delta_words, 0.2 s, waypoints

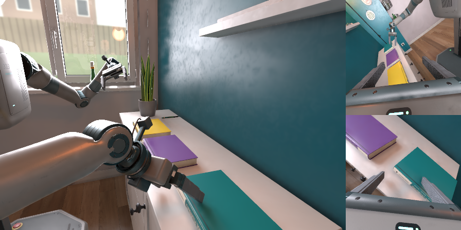R 17 323 409, 51 73 45, 78 -17 -60, 128. L -336 109 1046, 29 41 -86, -90 41 -11, 128. Camera 361, 0 27 96, 100 -2 0

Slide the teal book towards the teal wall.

R left 2 down 12 away 2 tipaway 1 tipleft 3 L right 2 tipaway 0
